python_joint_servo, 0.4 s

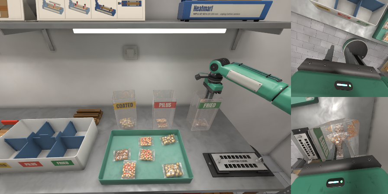R joints 90 57 -84 77 88 -97 -64, 658 -472 1024, 0 -1 -100, 100 -10 0, 20. L joints 135 102 -101 133 102 -113 35, 329 470 1125, 15 0 -99, 2 -100 0, 36. Torso joints 631. Base. Head -9 34. Camera 141 -13 1440, 81 -12 -57, -15 -99 0
right.servo_j([1.576, 1.001, -1.464, 1.350, 1.540, -1.684, -1.125])
right.gripper.move(0.020)
left.servo_j([2.350, 1.777, -1.762, 2.321, 1.783, -1.966, 0.617])
left.gripper.move(0.036)
torso.move(0.631)
base.move(0.000, 0.000, 0.000)
head.move(-0.150, 0.600)

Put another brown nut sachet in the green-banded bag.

right.servo_j([1.543, 1.003, -1.466, 1.353, 1.530, -1.652, -1.124])
right.gripper.move(0.048)
left.servo_j([2.351, 1.777, -1.761, 2.321, 1.783, -1.967, 0.617])
